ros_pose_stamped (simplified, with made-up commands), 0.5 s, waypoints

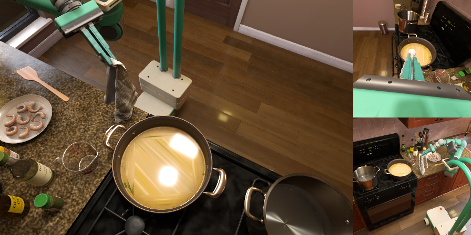R 324 291 1401, 16 79 -59, 98 -19 0, 6. Camera 613 707 1900, -41 -24 -88, -54 84 2
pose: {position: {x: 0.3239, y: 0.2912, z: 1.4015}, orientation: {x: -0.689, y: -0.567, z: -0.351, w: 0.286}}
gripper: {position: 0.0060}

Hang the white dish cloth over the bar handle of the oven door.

pose: {position: {x: 0.2054, y: 0.4495, z: 1.3877}, orientation: {x: -0.651, y: -0.613, z: -0.347, w: 0.284}}
gripper: {position: 0.0048}
